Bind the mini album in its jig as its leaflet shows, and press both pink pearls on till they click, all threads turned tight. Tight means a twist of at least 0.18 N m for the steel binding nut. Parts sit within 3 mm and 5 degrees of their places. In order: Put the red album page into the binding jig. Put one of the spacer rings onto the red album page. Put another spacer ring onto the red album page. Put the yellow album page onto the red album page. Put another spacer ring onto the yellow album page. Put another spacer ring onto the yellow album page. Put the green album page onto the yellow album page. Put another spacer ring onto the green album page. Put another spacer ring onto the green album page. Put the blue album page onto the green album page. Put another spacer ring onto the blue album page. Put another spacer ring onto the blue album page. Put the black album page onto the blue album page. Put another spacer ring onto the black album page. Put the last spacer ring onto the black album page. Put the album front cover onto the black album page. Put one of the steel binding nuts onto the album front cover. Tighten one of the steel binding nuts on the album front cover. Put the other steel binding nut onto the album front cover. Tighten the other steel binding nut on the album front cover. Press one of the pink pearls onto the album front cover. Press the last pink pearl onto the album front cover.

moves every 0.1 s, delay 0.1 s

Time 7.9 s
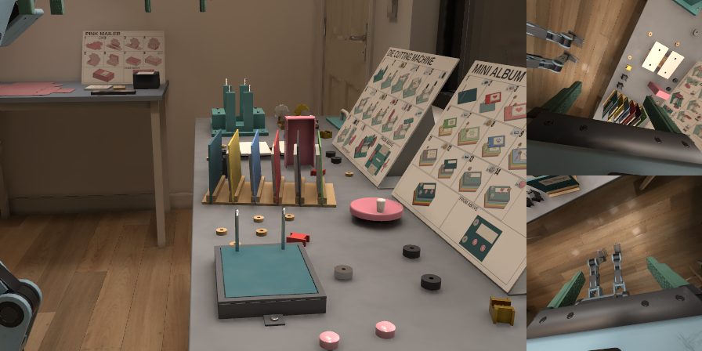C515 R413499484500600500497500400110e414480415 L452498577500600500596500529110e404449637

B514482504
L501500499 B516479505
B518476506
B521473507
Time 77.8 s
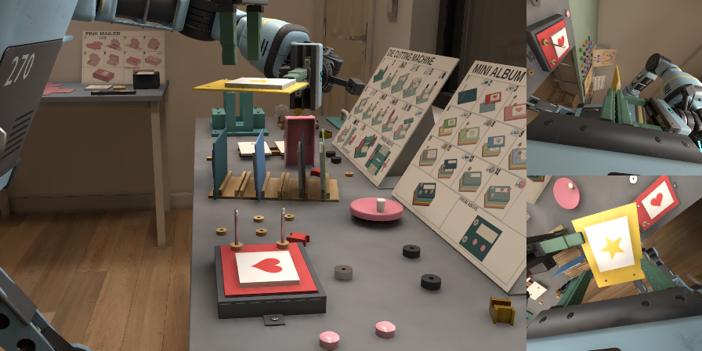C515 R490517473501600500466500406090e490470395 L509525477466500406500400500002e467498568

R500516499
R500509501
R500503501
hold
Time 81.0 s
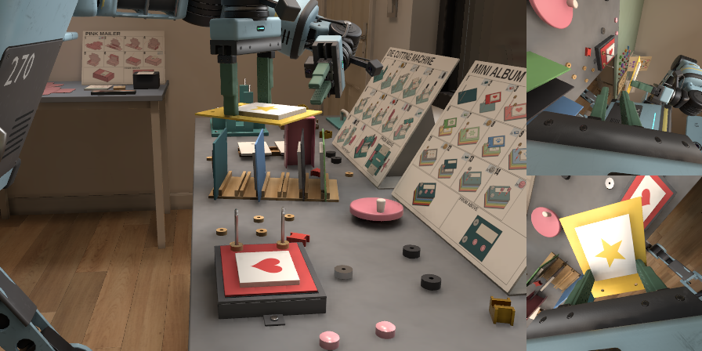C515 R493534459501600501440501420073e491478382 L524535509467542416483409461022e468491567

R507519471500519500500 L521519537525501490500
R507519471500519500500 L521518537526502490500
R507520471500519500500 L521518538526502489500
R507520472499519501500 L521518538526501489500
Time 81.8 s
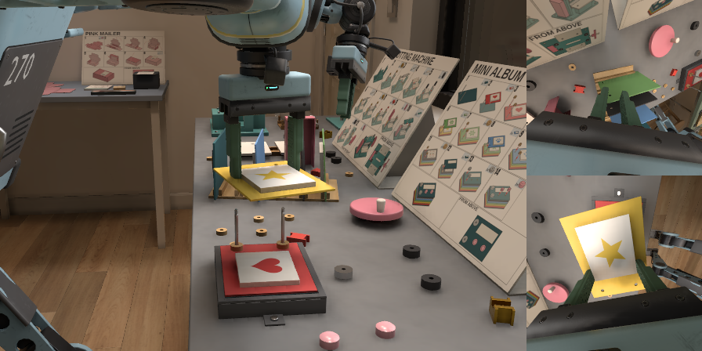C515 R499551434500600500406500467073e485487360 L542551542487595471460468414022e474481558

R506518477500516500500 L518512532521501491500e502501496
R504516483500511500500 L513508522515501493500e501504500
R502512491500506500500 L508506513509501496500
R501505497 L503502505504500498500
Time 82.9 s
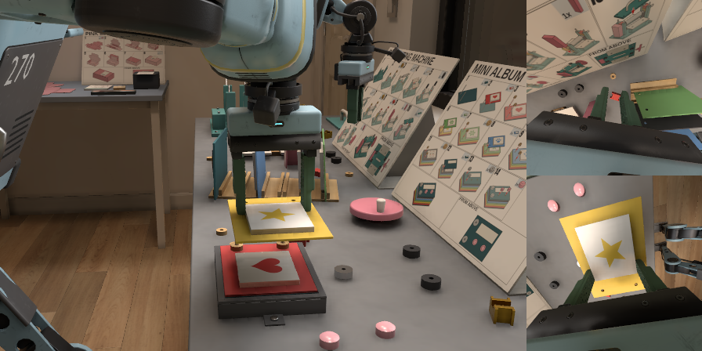C515 R502559424500600500401500489073e481491351 L549555555500600500456500410022e475482556

R494504510500501500500
R492505511
R493504510
R496504506
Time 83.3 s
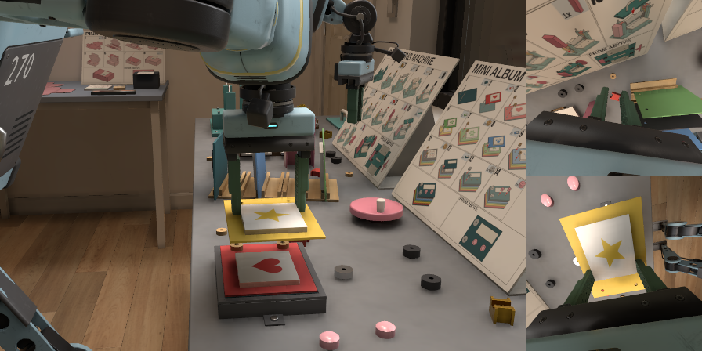C515 R500561428500600500401500489073e482492353 L549555555500600500457500410022e475482556

R498505502
R500506500
R500507500
R500516500
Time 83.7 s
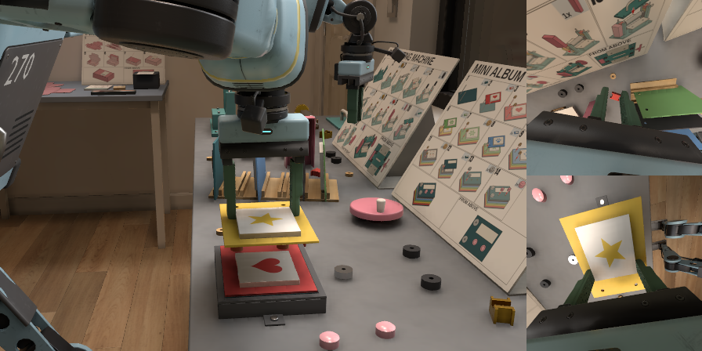C515 R499563429500600500401500489073e483494355 L549555555500600500457500410022e475482556

R500525500
R500527499e501511504
R500524500
R500514500500500500500
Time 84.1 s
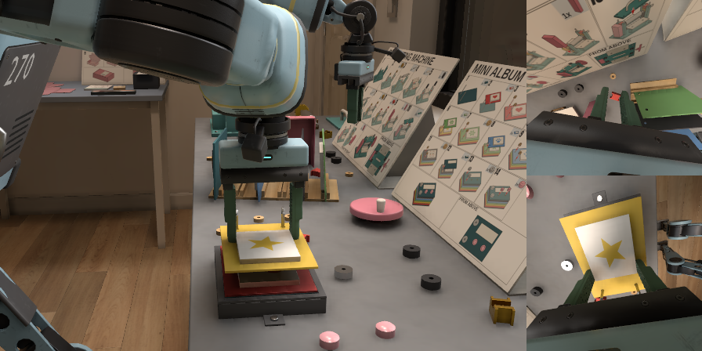C515 R498572429500600500401500489073e483498356 L549555555500600500456500410022e475482556

hold
hold
hold
R500500500500500500514 L500500500500500500512
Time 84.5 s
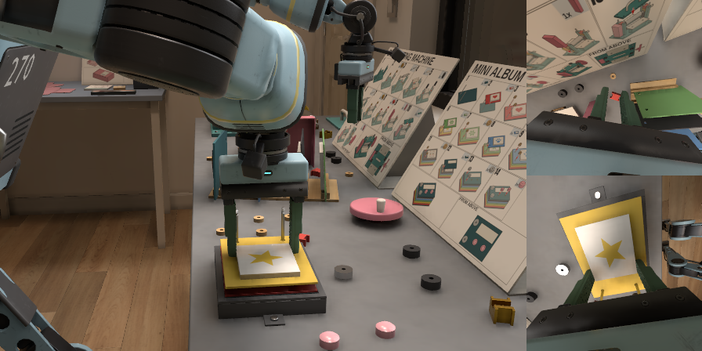C515 R498576429500600500401500490073e483500356 L549555555500600500457500410022e475482556

hold
hold
hold
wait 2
R500492500
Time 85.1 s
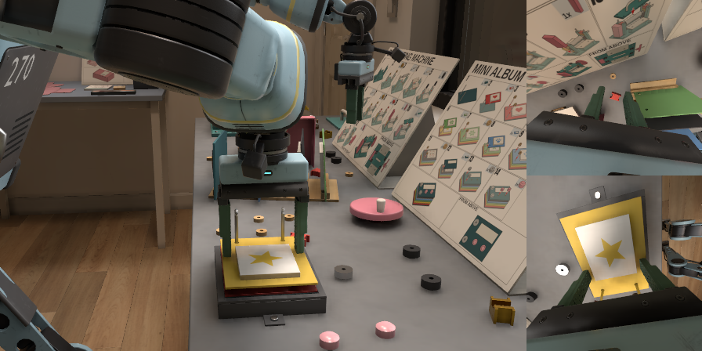C515 R498576429500600500401500490087e483500356 L549555555500600500456500410034e475482556

R500477500
R501461501 L500501500500501500500
R500449501 L500501500500503500500
R500454501 L500503500500510500500
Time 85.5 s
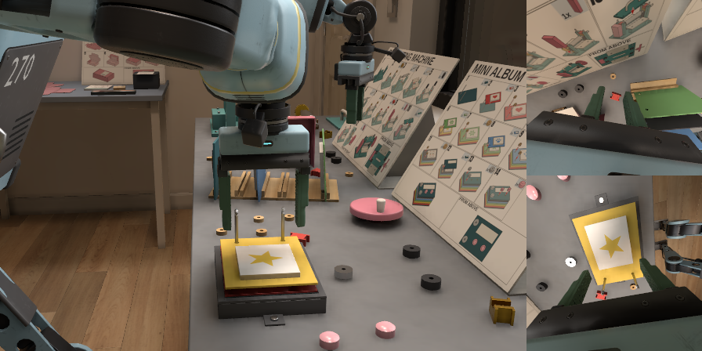C515 R499563429500600500401500489087e483495355 L549556555500600500455500410034e475482556

R500471500 L499505501500519500500
R500487500e500490500 L499507501500525500500
L499508500500528500500
L499508500500528500500
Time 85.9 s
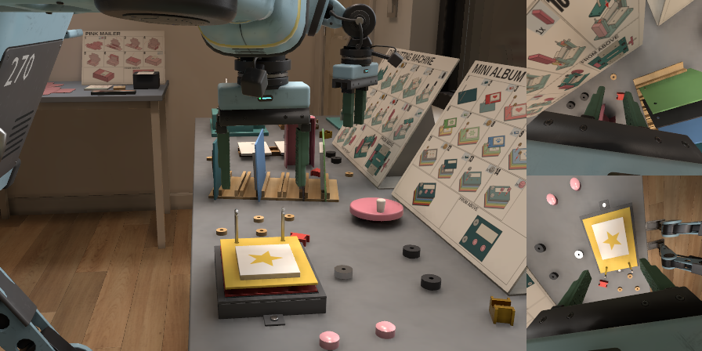C515 R498552429500600500401500489087e482488354 L549558555500600500431500428034e475483556

L499508500500527500500
L499506501501527500500
L498507501501528500500
L498508500500528500500
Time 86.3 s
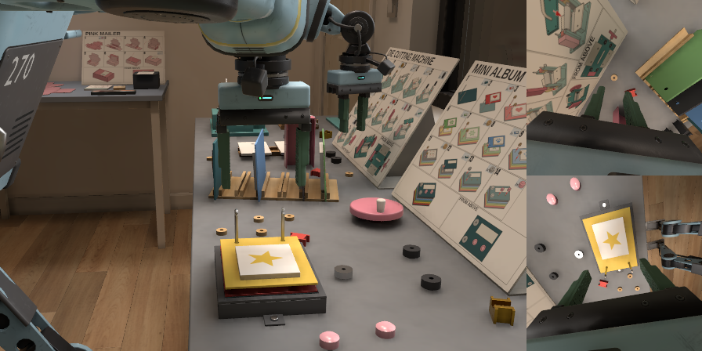C515 R498552429500600500401500489087e483488354 L548561555500600500407500462034e474485557

L499508500500527500500
L499507500500527500500
L499507500500527500500
L499508500500527500500
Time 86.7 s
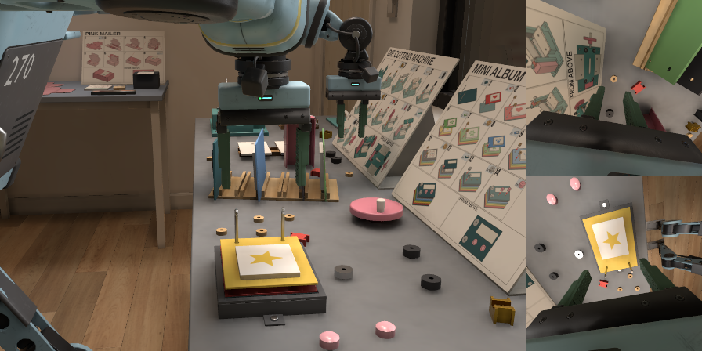C515 R499552430500600500401500489087e483488354 L548564555500600500400500504034e474487558

L499508501500527500500
L499507501500527500500
L499507500500527500500
L499510500500522500500
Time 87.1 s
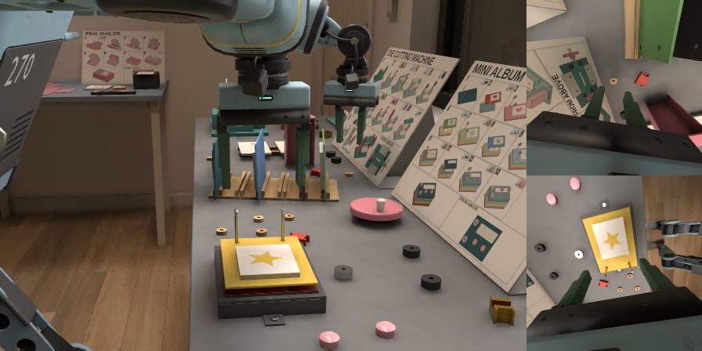C515 R499552430500600500401500489087e483488354 L547567556500600500410500543034e474490558

L499516500500515500500
L499516500500508500500
L500508500
hold
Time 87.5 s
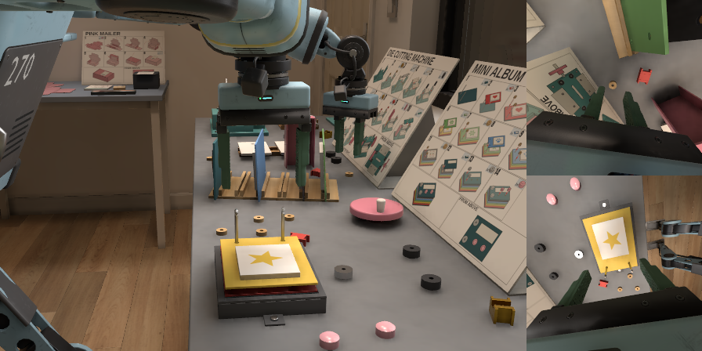C515 R499552430500600500401500489087e483488354 L547573556500600500420500560034e474494558

hold
hold
hold
L502514501
L503528502
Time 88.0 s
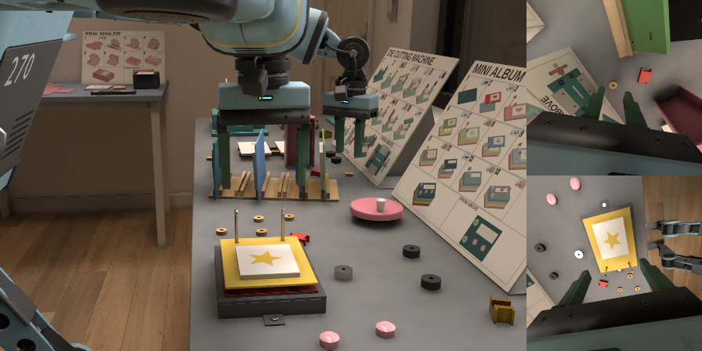C515 R498552430500600500401500489087e483488354 L547574556500600500420500560034e474494557

L502531500
L502524500
L500514500
L500504500501500500500
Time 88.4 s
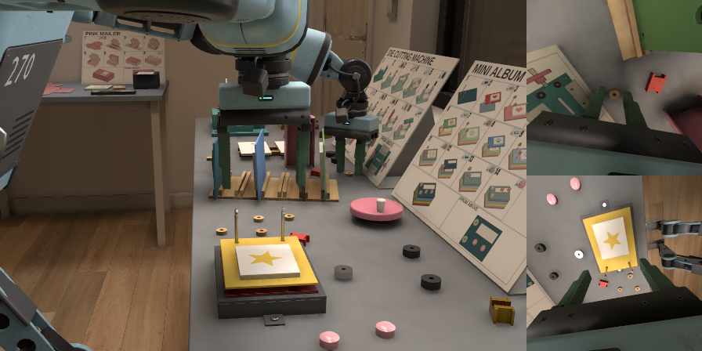C515 R499552430500600500401500489087e483488354 L548586556500600500420500560034e476503551

hold
L500500500
hold
hold
hold
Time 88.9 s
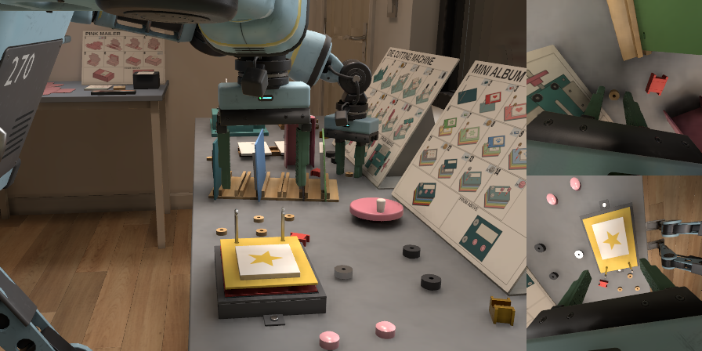C515 R499552430500600500401500489087e483488354 L548586556500600501420500560034e476504550

L500500500500500500466
hold
hold
hold
hold
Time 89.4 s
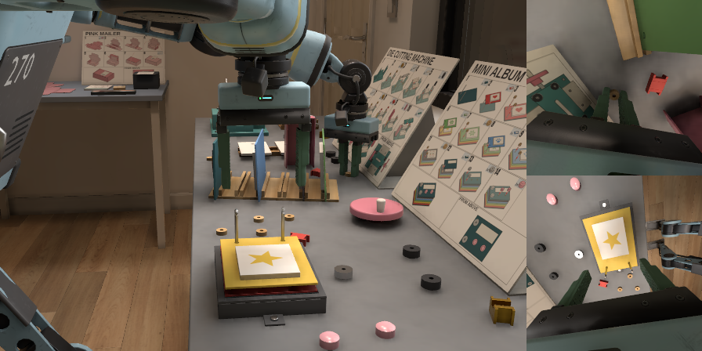C515 R499552430500600500401500489087e483488354 L548586556500600501420500560017e476504550

hold
L500483500
L500465500
L500450501
L499444500e495461516
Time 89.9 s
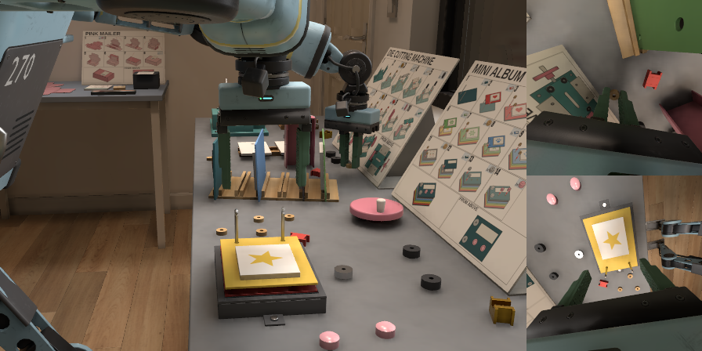C515 R499552430500600500401500489087e483488354 L548578556500600501420500560017e475498554

L500438500e495460511
L499439499
R500500498 L498439496499502500500
R499501494 L495446489500506500500
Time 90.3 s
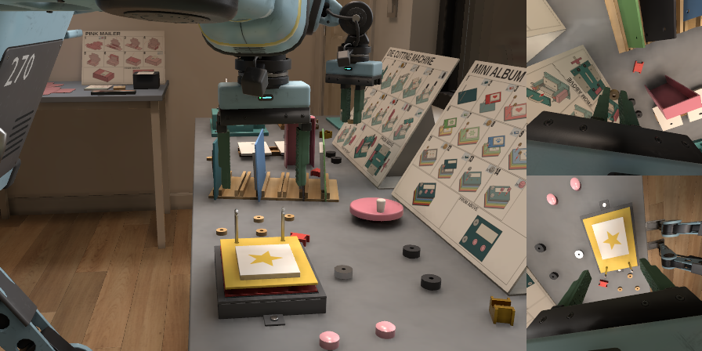C515 R499552429500600500401500489087e483488354 L548552556500600501420500560017e473482560

R499500484 L490467472500515501500
R499499475 L484491454500524501500
R499500471 L481506446500528501500
R499500471 L480510446500529500500
